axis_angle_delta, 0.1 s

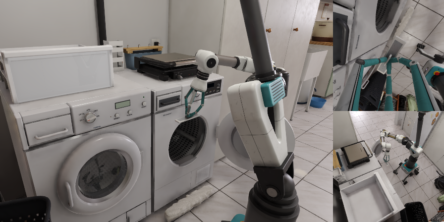R 510 -201 742, 21 15 -97, -96 24 -17, 3, tips 0 -11 200, 5 5 199, -5 5 199. Camera -99 724 1215, 59 -71 -38, -77 -64 3

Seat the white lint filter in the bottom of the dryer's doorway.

position: -1.0 -3.8 -5.4; rotation: 0.06 -0.96 0.27 1.8; gripper: 0.0; thumb: 0.0 0.7 -0.2; index: -0.6 -0.5 -0.3; middle: 0.6 -0.5 -0.3
